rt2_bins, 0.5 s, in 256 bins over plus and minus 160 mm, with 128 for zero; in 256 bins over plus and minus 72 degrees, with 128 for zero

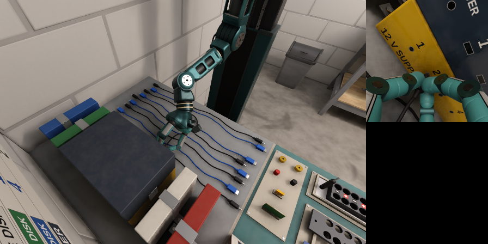R 538 10 44, 91 -5 -42, 18 -86 48, 2, tips 0 -12 151, 1 1 146, -12 7 152. Base. Camera 740 236 542, -53 -36 -77, -59 81 3

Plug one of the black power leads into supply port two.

0 134 126 129 146 128 128 243 128 134 124 122 124 123 135 124 121 128 128 128
